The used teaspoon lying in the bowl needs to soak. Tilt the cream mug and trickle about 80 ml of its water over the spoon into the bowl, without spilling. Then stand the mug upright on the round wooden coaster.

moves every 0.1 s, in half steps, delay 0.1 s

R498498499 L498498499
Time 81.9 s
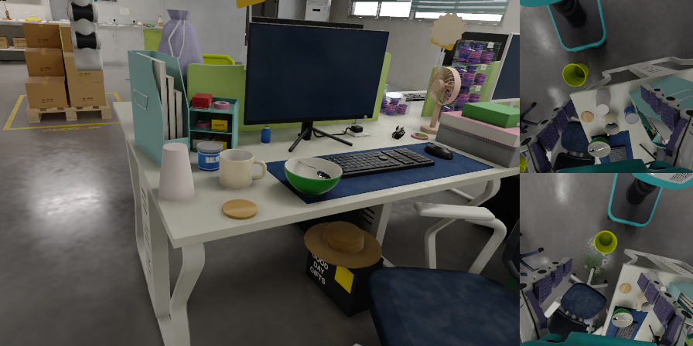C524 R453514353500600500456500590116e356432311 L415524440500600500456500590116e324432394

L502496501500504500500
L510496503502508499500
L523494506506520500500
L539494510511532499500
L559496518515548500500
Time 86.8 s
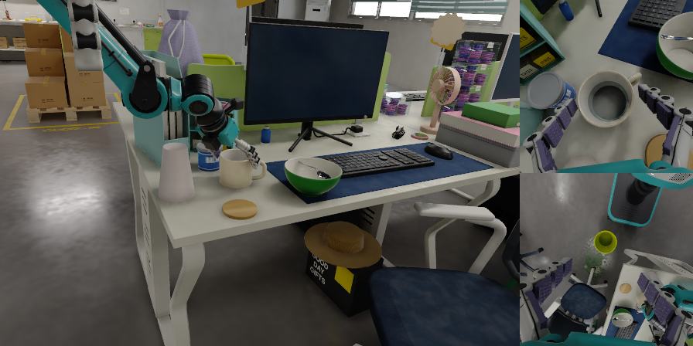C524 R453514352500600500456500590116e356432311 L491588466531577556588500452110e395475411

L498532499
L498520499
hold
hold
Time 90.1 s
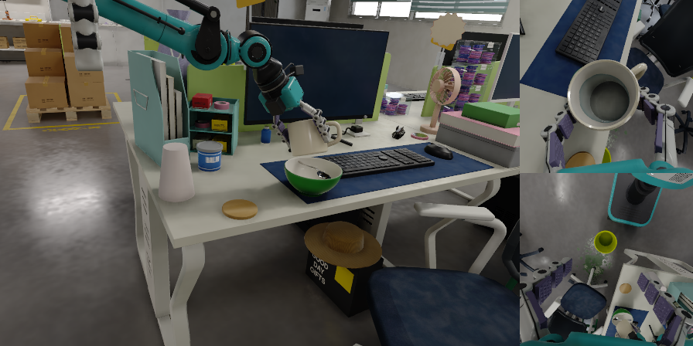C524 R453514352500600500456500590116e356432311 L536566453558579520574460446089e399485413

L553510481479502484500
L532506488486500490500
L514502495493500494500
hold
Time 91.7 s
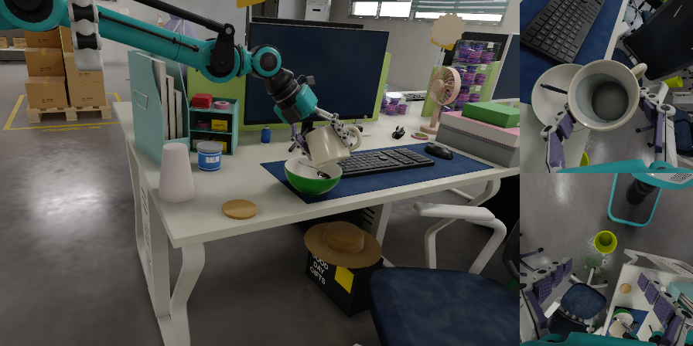C524 R453514352500600500456500590116e356432311 L546569450567574507568443454089e403498416

L498492499481500487500
L496492499479500486500
L496492501479500486500
L496492501480500489500
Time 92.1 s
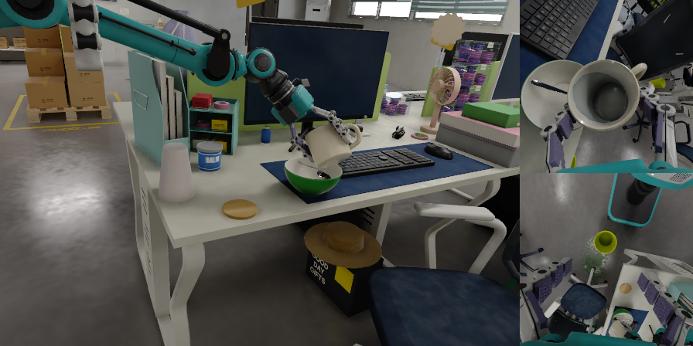C524 R453514352500600500456500590116e356432311 L546568450572569498563433462089e402497418

L498494499484500490500
L498494499489500493500
L498494499493500496500
L496494499495500497500
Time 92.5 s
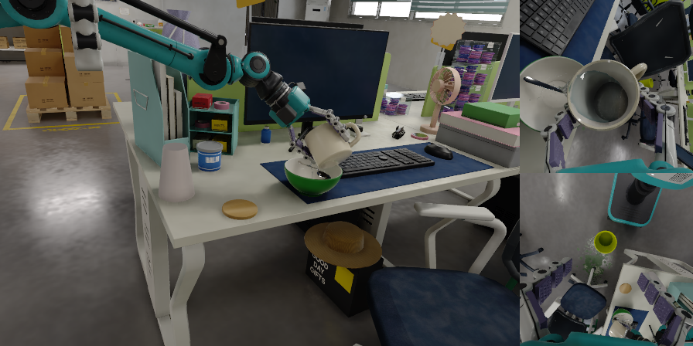C524 R453514352500600500456500590116e356432311 L547568450576565492560426468089e402497421

L497494497495500497500
L497494497495500497500
L499494498495500497500
hold
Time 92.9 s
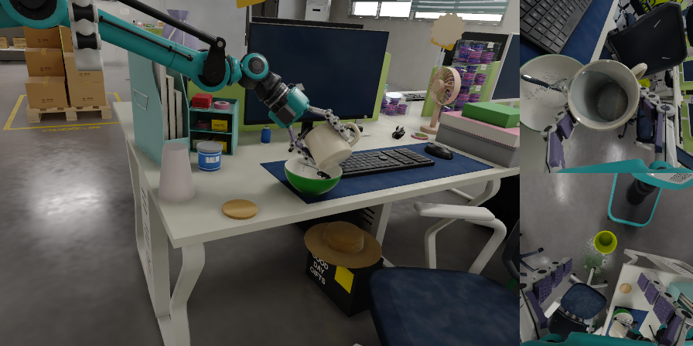C524 R453514352500600500456500590116e356432311 L546568449577563490559425470089e401497421

L498494499495500497500
L496494499495500495500
L496494501495500495500
L496494501495500497500
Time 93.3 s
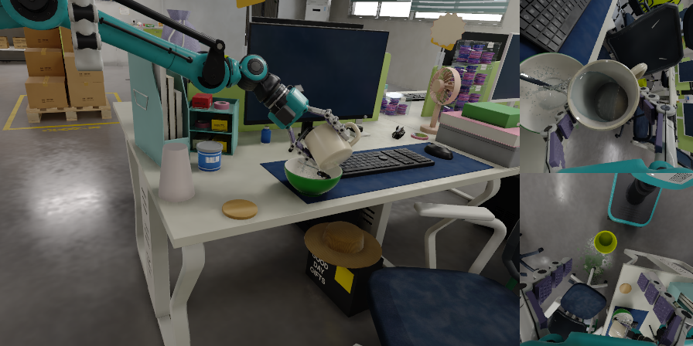C524 R453514352500600500456500590116e356432311 L547568449578561488557422473089e401498422

L498494501495500497500
L498494501495500497500
L496494501495500497500
L496494501495500497500
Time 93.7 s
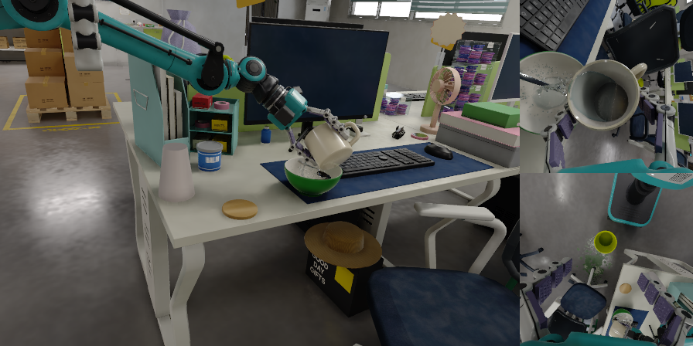C524 R453514352500600500456500590116e356432311 L547569449579560486556421475089e401498422

L496494499495500497500
L498494501495500495500
L498494501493500494500
L496494501493500496500
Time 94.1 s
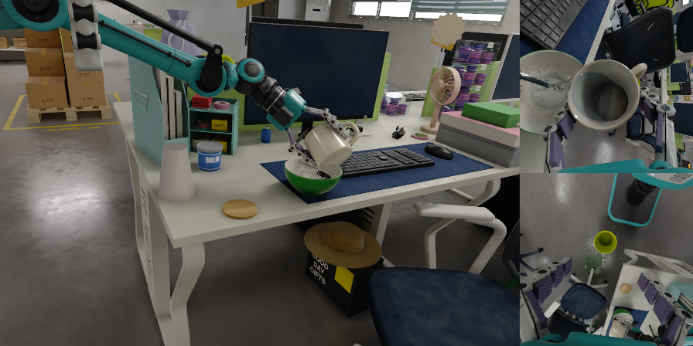C524 R453514352500600500456500590116e356432311 L547569450580557485554419478089e401498423

L496496501493500496500
L496496499495502497500
L496496499495502497500
L496494499493500496500
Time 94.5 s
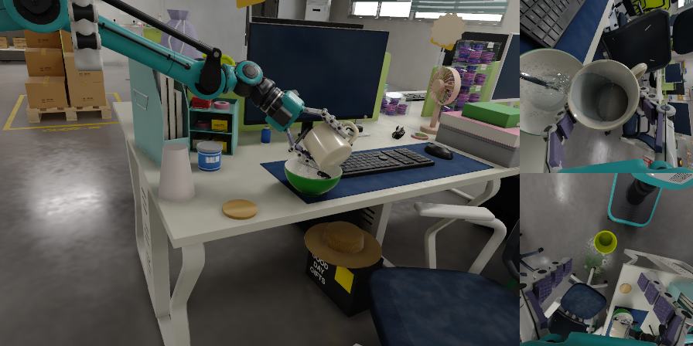C524 R453514352500600500456500590116e356432311 L546569450581555482552417481089e401499424

L496494501493500494500
L498494501493500494500
L498494501493500494500
L498494501
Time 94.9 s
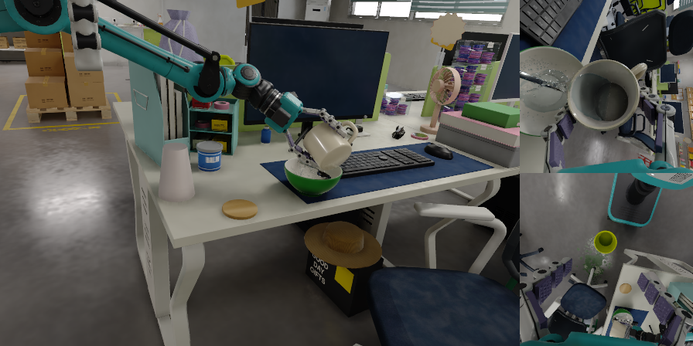C524 R453514352500600500456500590116e356432311 L546569450583552480550415484089e401500425

L496494501503500503500
L496494501514500508500
L496492499525500515500
L499492498532500519500
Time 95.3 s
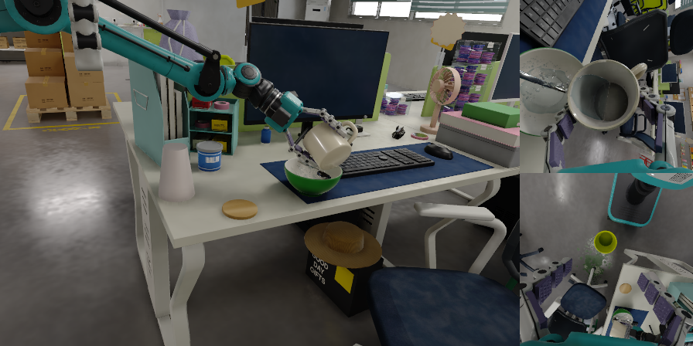C524 R453514353500600500456500590116e356432311 L546569450582555482552416481089e401500425

L499492496536500522500
L497492495537500522500
L493494494538500521500
L488494493538500521500
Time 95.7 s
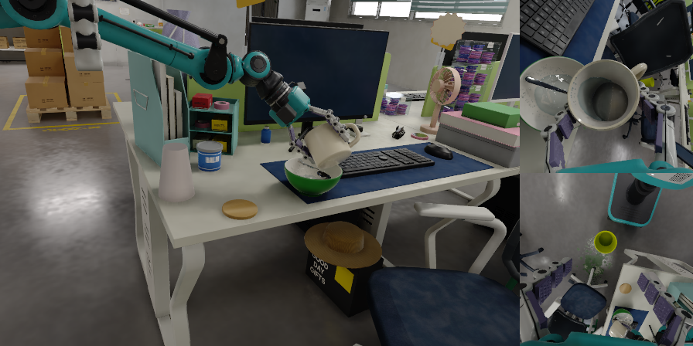C524 R453514352500600500456500590116e356432311 L546569450574567494562429465089e402498421

L484494491538498521500
L480494490537498522500
L478494490537500522500
L474494489537500522500
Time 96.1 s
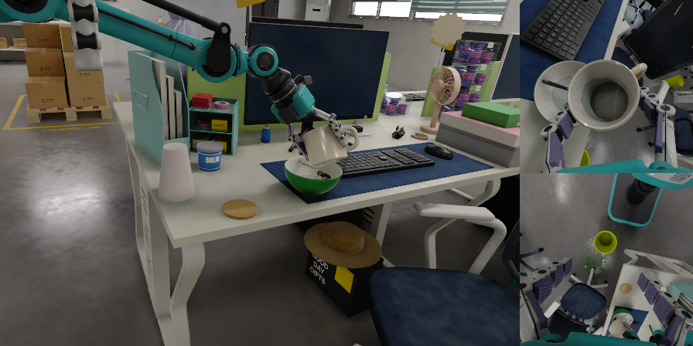C524 R453514352500600500456500590116e356432311 L544569448564576510570447452089e403495415

L473494493537500522500
L471494492537500522500
L472494495537500522500
L472494495537500522500
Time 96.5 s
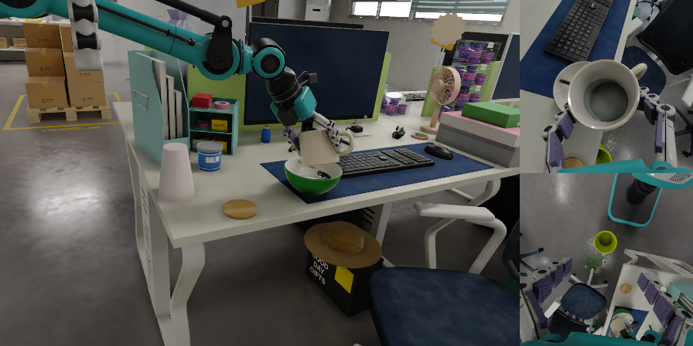C524 R453514352500600500456500590116e356432311 L540569447554580527575469442089e403493410

L473494499537500522500
L475494500536500520500
L479494503531498517500
L485494502524498513500
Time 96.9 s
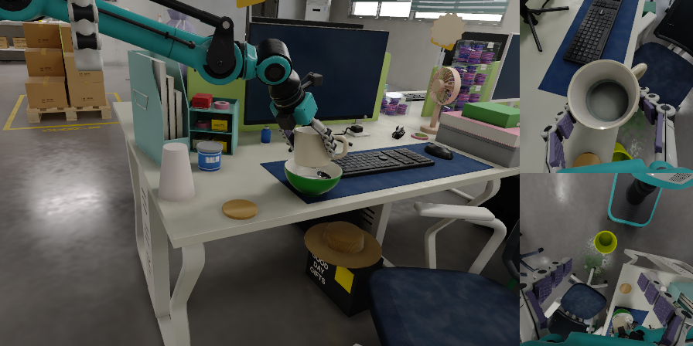C524 R453514352500600500456500590116e356432311 L536569447544578544578491437089e405494405

L489494501
L494494500
hold
hold
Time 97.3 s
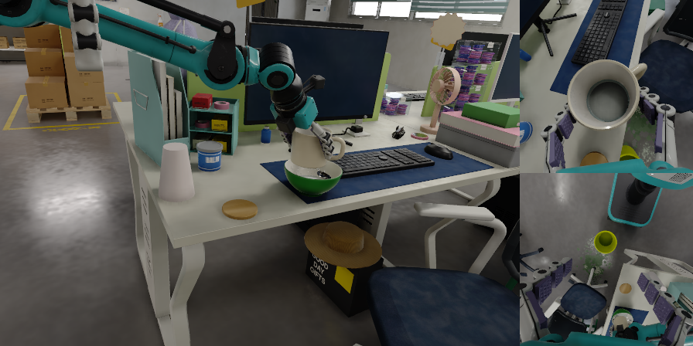C524 R453514352500600500456500590116e356432311 L535569447540577550578500438089e405496403

hold
L489494495
L480496490
L460496481500502500500
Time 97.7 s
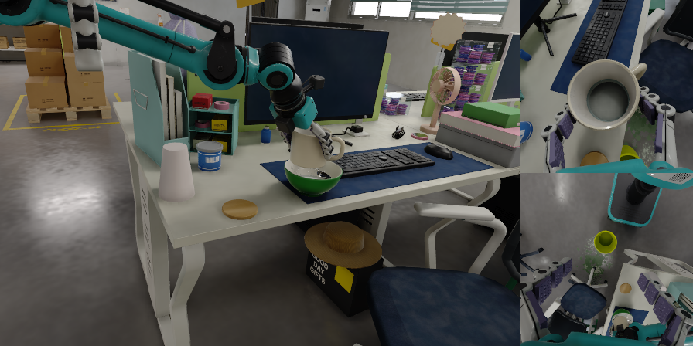C524 R453514352500600500456500590116e356432311 L534569447540577550578500438089e405496403

L443496474
L421498464499504502500
L408504459499504502500
L398510454499508502500
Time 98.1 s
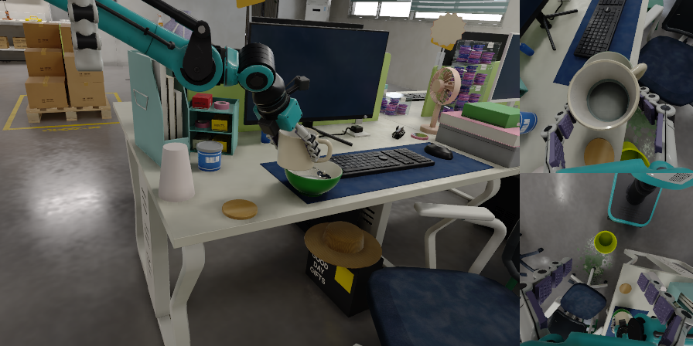C524 R453514352500600500456500590116e356432311 L525569442541576549577500436089e401484401

L396518454499510502500
L399528452499512502500
L404540456500512500500
L415556461500512500500
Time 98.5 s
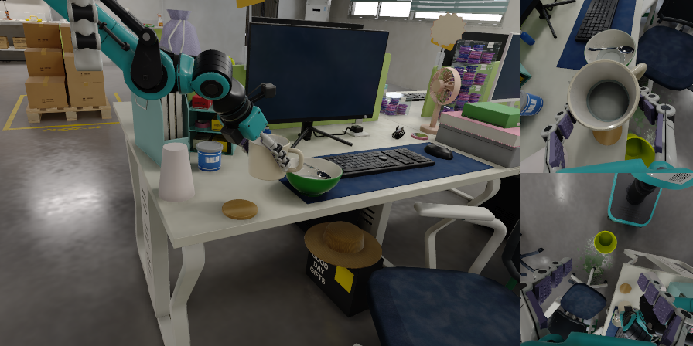C524 R453514352500600500456500590116e356432311 L508573434544576547573500431089e394470398

L428566468499510502500
L448568478
L467562485499504502500
L484548491
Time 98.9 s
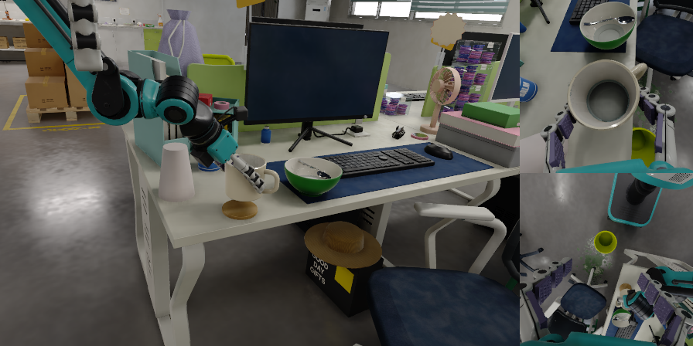C524 R453514352500600500456500590116e356432311 L497585429547576545569500428089e393469396

L491534495
L494522498
L496516501
hold
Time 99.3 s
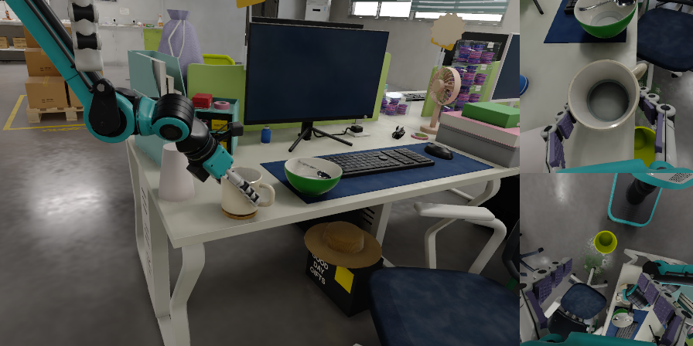C524 R453514352500600500456500590116e356432311 L495592428547577544569500427089e396473396

hold
L498498499
hold
hold
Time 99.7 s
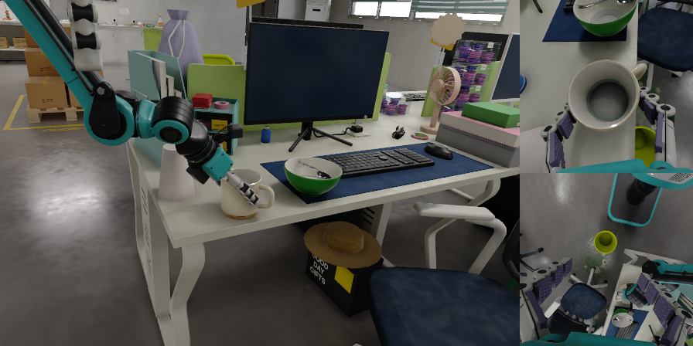C524 R453514352500600500456500590116e356432311 L495592428547577544569500427089e396474396

L498500499500500500521
hold
hold
hold
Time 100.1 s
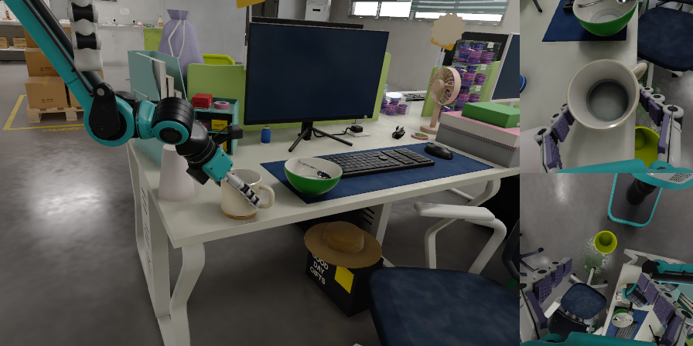C524 R453514352500600500456500590116e356432311 L495593428547577544569500427107e396474396

hold
hold
L498492501
L498484501
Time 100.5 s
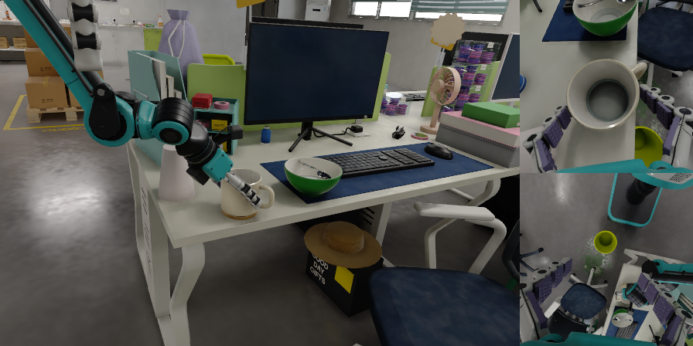C524 R453514352500600500456500590116e356432311 L495593428547577544569500427110e396474396

L498466501
L498444499
L498422499
L498404499
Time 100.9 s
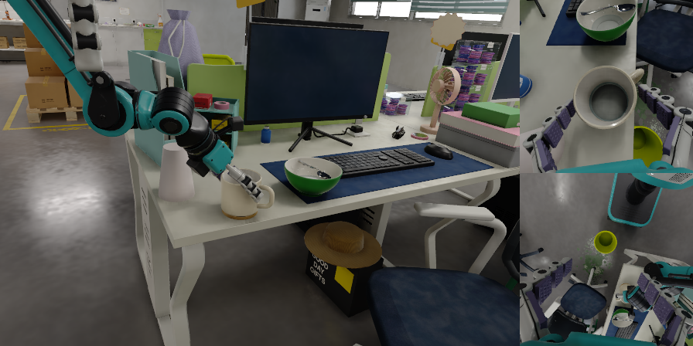C524 R453514352500600500456500590116e356432311 L495587428547577544569500427110e394471396

L498400501
L498404501
L498420501
L499442502
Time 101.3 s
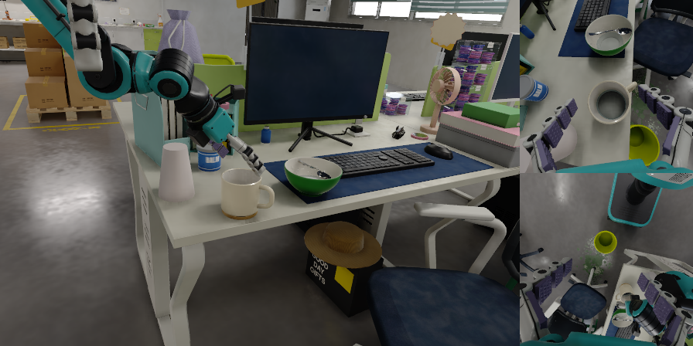C524 R453514352500600500456500590116e356432311 L495571428546577544569500427110e387461396

L499464502
L499480502
L498490499
hold
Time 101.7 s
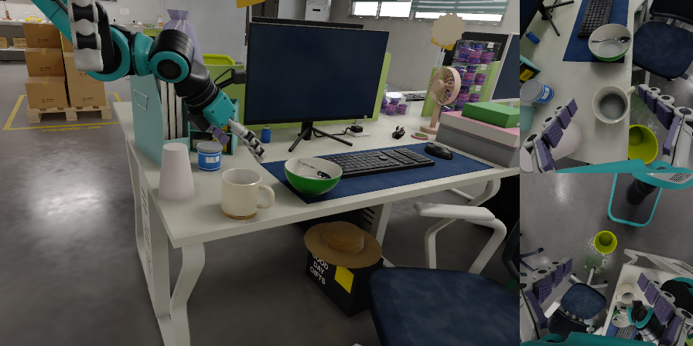C524 R453514352500600500456500590116e356432311 L495565428547577544569500427110e383457396

hold
hold
hold
hold
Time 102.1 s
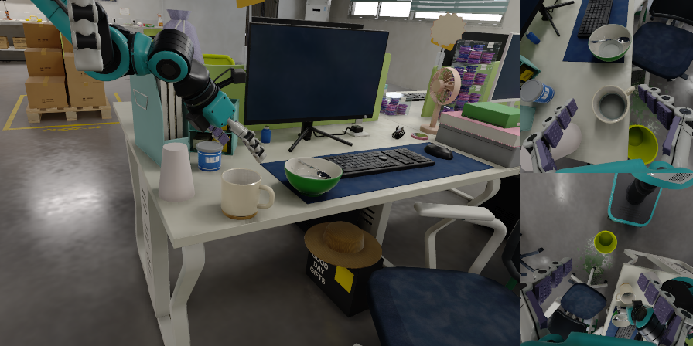C524 R453514352500600500456500590116e356432311 L495565428547577544569500427110e383457396

hold
hold
hold
hold
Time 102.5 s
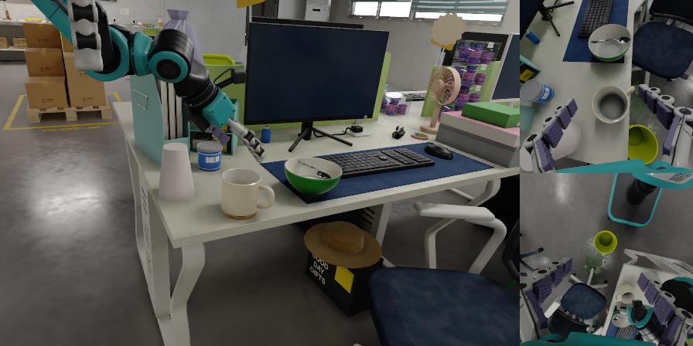C524 R453514352500600500456500590116e356432311 L495565428547577544569500427110e383457396

hold
hold
hold
hold
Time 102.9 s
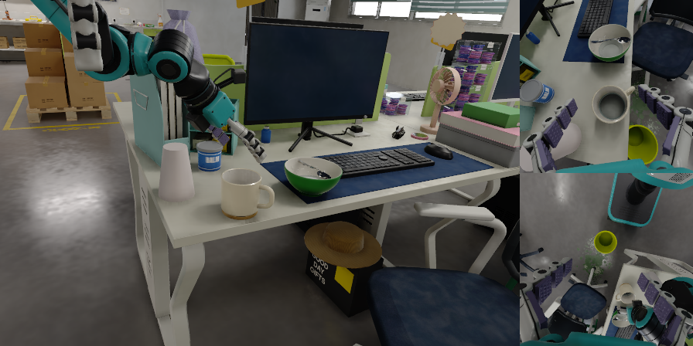C524 R453514352500600500456500590116e356432311 L495565428547577544569500427110e383457396

hold
hold
hold
hold
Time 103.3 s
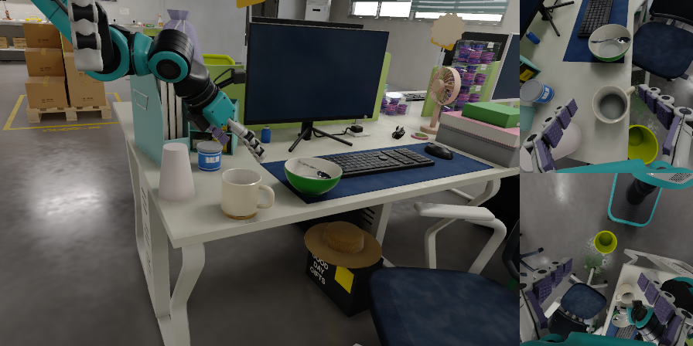C524 R453514352500600500456500590116e356432311 L495565428547577544569500427110e383457396

done
